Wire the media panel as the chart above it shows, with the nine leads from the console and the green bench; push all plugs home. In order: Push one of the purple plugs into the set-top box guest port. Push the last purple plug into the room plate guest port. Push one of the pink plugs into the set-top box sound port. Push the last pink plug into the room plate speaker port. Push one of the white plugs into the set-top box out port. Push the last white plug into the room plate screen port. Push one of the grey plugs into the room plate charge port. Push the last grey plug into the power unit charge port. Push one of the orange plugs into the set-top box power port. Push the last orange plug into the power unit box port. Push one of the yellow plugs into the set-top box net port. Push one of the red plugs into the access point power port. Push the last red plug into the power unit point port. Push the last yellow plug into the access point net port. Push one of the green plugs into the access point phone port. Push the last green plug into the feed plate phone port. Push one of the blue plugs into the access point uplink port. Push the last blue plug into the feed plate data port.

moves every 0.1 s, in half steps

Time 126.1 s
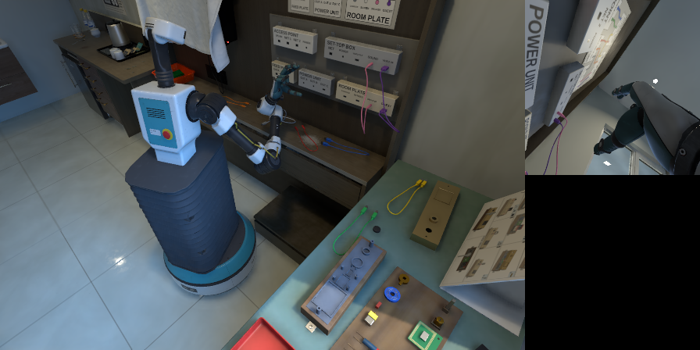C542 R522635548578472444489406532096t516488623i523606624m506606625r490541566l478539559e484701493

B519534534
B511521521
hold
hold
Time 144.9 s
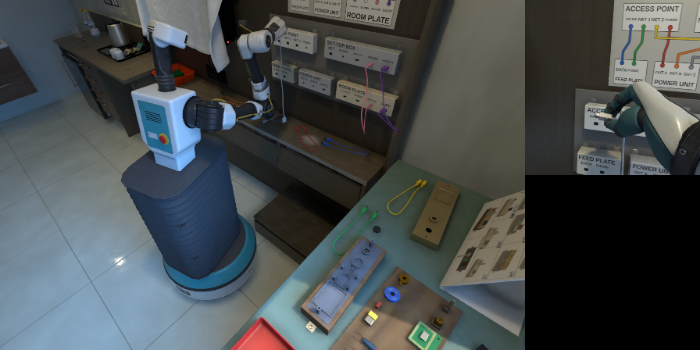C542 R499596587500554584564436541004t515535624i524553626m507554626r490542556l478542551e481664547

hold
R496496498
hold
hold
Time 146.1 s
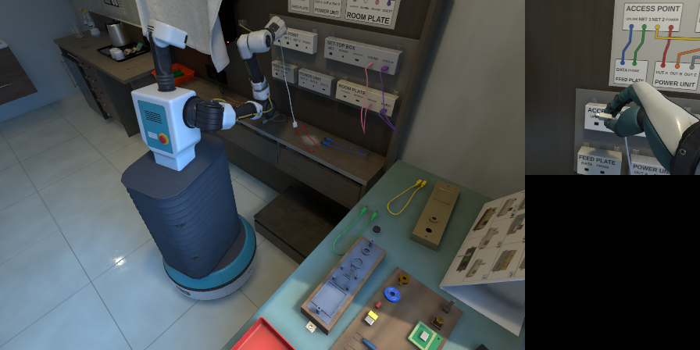C542 R499595588500555584564436542004t514535624i524553626m507554626r490542556l478542551e481664547

hold
hold
hold
hold
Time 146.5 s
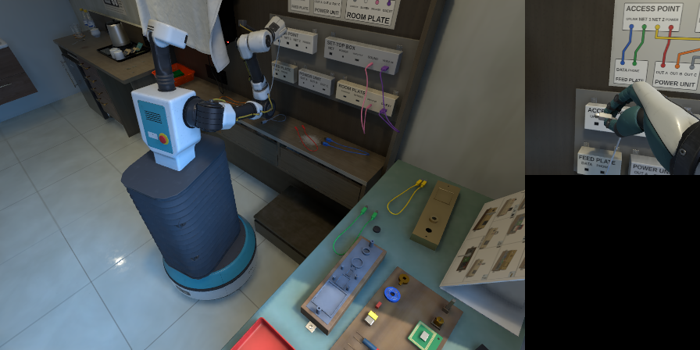C542 R499595588500555584564436542004t514535624i524553626m507554626r490542556l478542551e481664547

hold
hold
hold
hold
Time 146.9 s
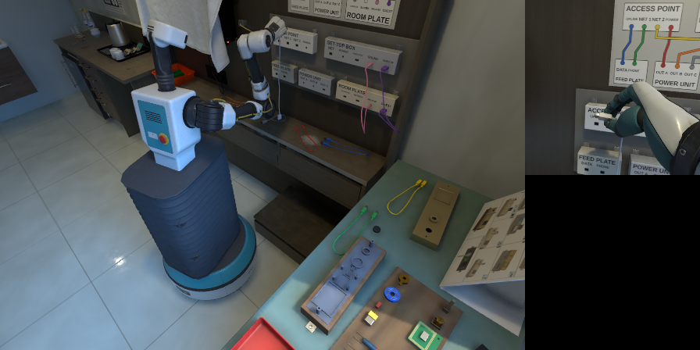C542 R499596588500555584564436542004t514535624i524553626m507554626r490542556l478542551e481664547

hold
hold
hold
Rt504525491r500501500
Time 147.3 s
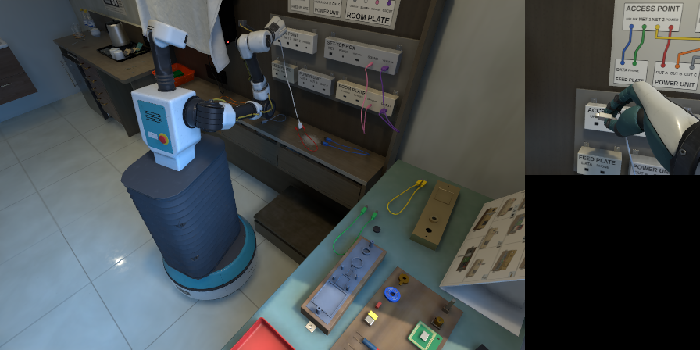C542 R499596588500555584564436542004t514535624i524553626m507554626r490542556l478542551e481664547

hold
hold
hold
hold
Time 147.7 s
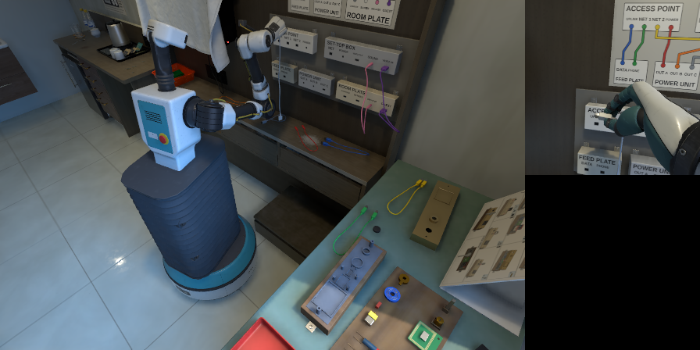C542 R499596588500555584564436542004t515535625i524553626m507554626r490543556l478542551e481664547

hold
hold
hold
hold
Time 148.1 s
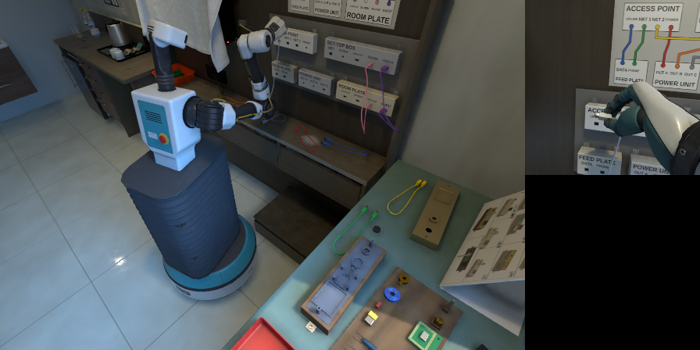C542 R499595588500555584564436542004t515535625i524553626m507554626r490543556l478542551e481664547

hold
hold
hold
hold
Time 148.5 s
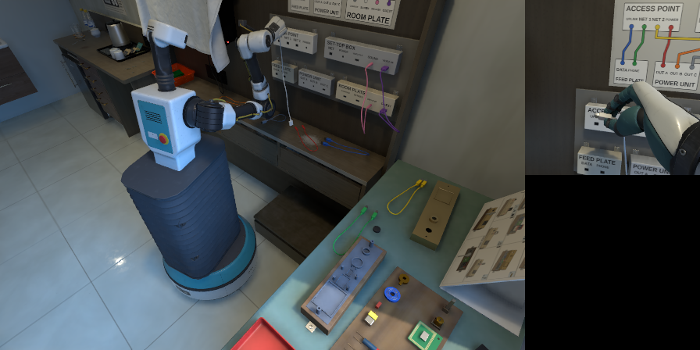C542 R499596588500555584564436542004t515535625i524553626m507554626r490543556l478542551e481664547

hold
hold
hold
hold
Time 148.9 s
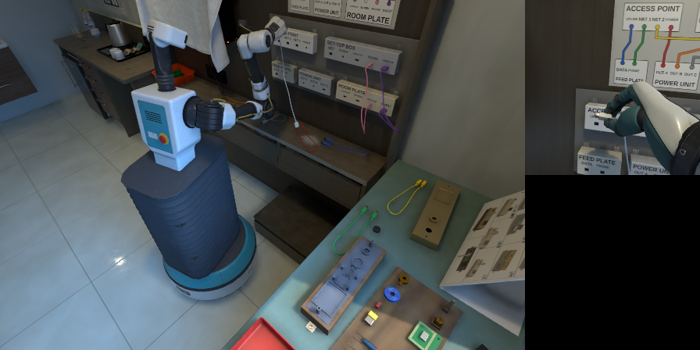C542 R499596588500555584564436542004t515535625i524553626m507554626r490543556l478542551e481664547

hold
R525496487500514496500
R555496474497528490500
R582492458498540486500
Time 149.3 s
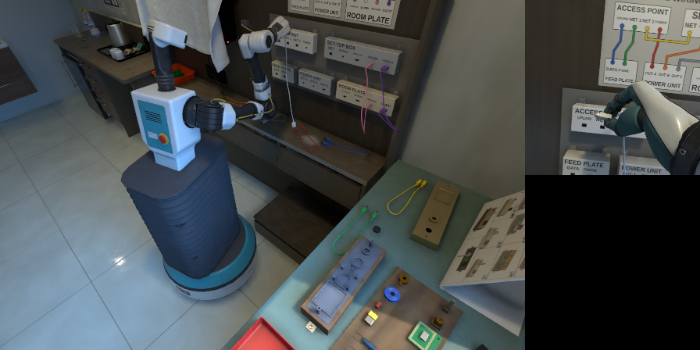C542 R505595585510555583566434536004t515535625i524553626m507554626r490543556l478542551e483664546

R593488447500548484500
R595482437502552482500
R591476429504554479500
R584470424505556477500
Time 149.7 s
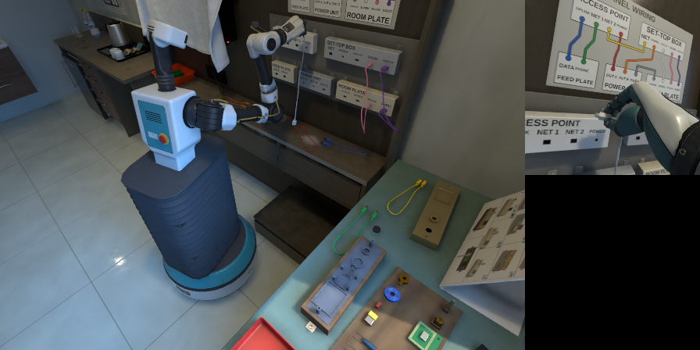C542 R529592571548550572565425509004t515535625i524553626m507554626r490543556l478542551e490665539

R578470421507558477500
R567472420507558475500
R559474419507558473500
R551482422505556471500
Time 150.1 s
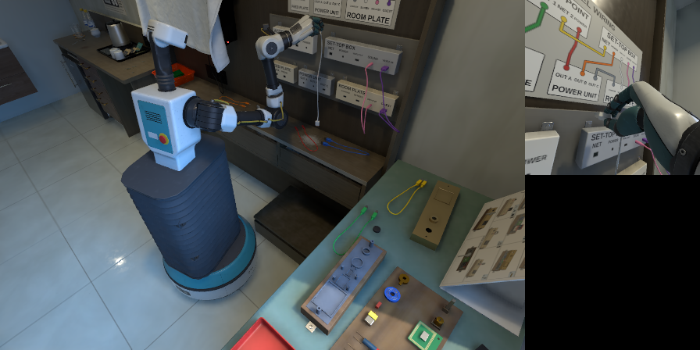C542 R544587554580536548549415482004t515535625i524553626m507554626r490543556l478542551e494668532

R546492428501556470500
R543508437495556470500
R542526445491556471500t503525490
R543550453487554473500
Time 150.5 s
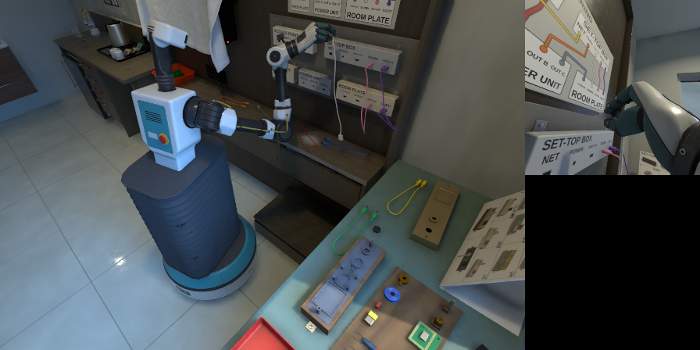C542 R555590540598519512521407472004t515535625i524553626m507554626r490543556l478542551e499677516

R544568461481552474500
R544586463477548474500
R543592467477542474500
R540578477481534478500
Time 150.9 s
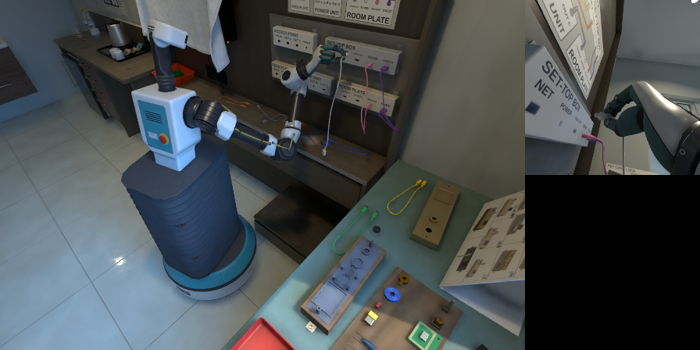C542 R564607531598500478496401484004t515535625i524553626m507554626r490543556l478542551e501684490

R538558494486524485500
R531530511493512493500
R524510519
R512498515
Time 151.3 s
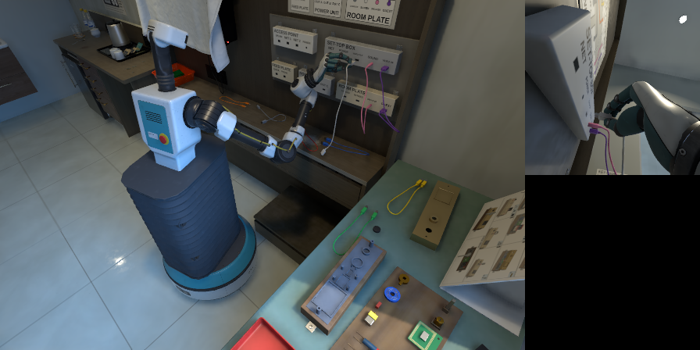C542 R571613533595494470490401489004t515535625i524553626m507554626r490543556l478542551e500685488

hold
R498496498500500500500
hold
hold
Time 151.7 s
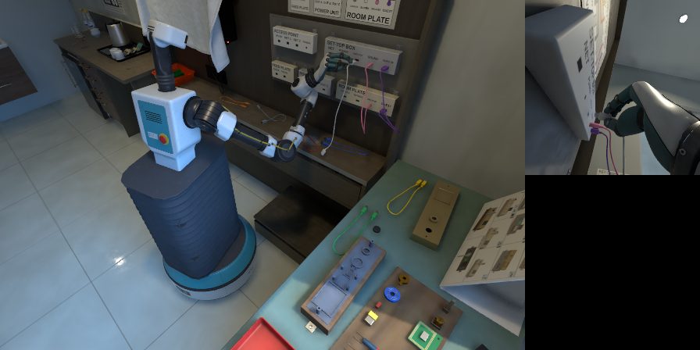C542 R571613533595494470490401489004t515535625i524553626m507554626r490543556l478542551e500685489

hold
hold
R498496504500502500500
R503496508500504498500
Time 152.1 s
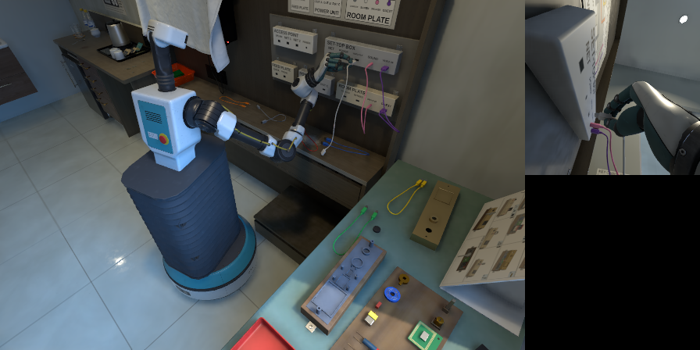C542 R571613534595494470490401489004t515535625i524553626m507554626r490543556l478542551e500685490

R505498509498504498500
R505498507
R505496506500502500500
R502496504
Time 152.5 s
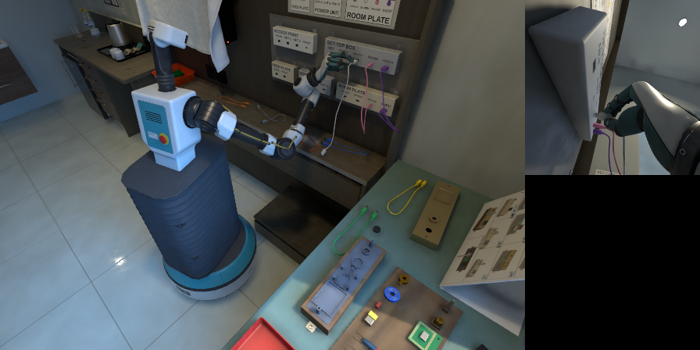C542 R573613535594493468489401490004t515535625i524553626m507554626r490543556l478542551e500685493

R500496504
R500496504
R500496502
R502496502
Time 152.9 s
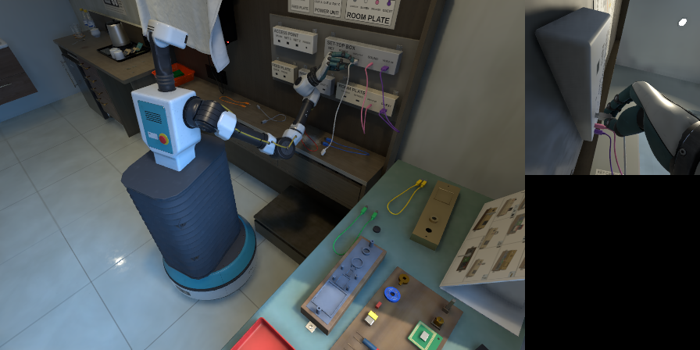C542 R573613536594493467489401490004t515535625i524553626m507554626r490543556l478542551e499685495

hold
R500496502
hold
hold
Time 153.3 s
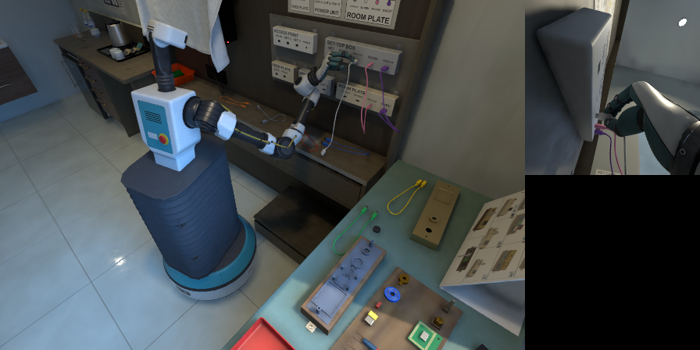C542 R574613536594493467489401490004t514535625i524553626m507554626r490543556l478542551e499685495

hold
R502498504t504530487i496485494m498487493
R505500506t506538480i495480491m497482490
R509502509t506540479m497481489
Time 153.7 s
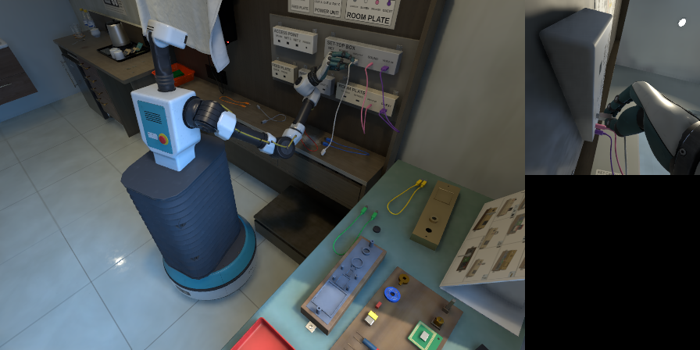C542 R574613536594493467489401489003t514536624i523553626m507554626r490543556l478542551e499685496

R511504511i495479490
R514506513
R514506513
R513508511i493478490m498479488
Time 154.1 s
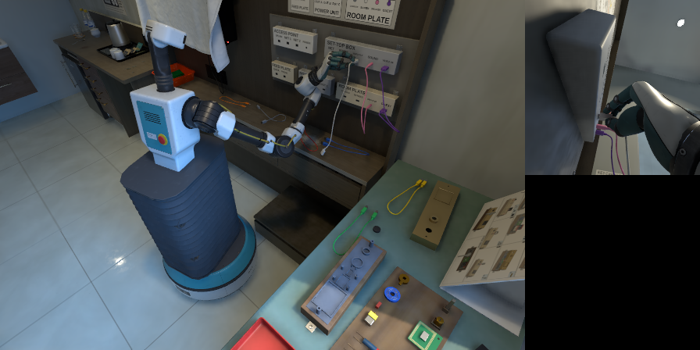C542 R574613537594492467488401489002t513536624i525552626m507555626r490543556l478542551e499685497

R513508511
hold
hold
hold
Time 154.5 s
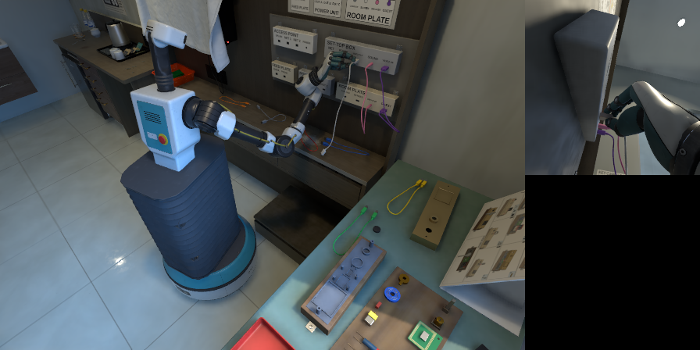C542 R575614538594492467488401489003t513536624i524553627m506555626r490543556l478542551e499685498

hold
hold
hold
hold
